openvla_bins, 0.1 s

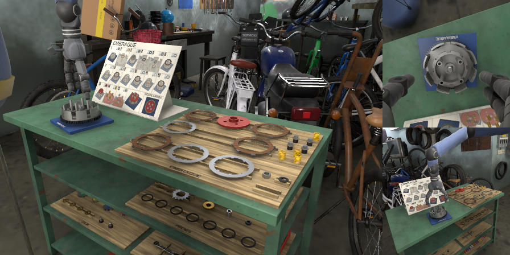R -399 -138 1076, 1 93 38, -58 -30 76, 122, tips 0 -69 179, 15 68 178, -15 81 178. Base. Camera 403, 0 -93 -37

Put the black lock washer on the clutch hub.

135 131 123 128 128 128 200 128 127 126 128 124 128 128 125 128 128 128 128
